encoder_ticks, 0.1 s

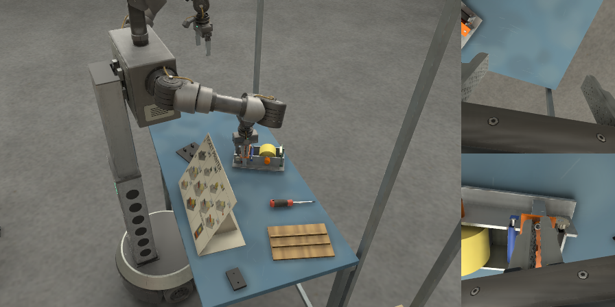R joints 78 31 -110 113 -70 -19 92, 413 -210 939, 0 0 -100, -98 19 0, 7. L joints 136 24 -96 130 -71 40 -160, 361 140 1333, 0 0 -100, 0 100 0, 110. Torso joints 901. Base. Camera -248 -1452 2124, 33 69 -64, 91 -42 0
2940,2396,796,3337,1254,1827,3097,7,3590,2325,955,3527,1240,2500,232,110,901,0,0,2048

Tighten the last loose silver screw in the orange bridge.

2925,2400,821,3335,1233,1823,3475,0,3591,2325,956,3527,1240,2500,232,110,901,0,0,2048
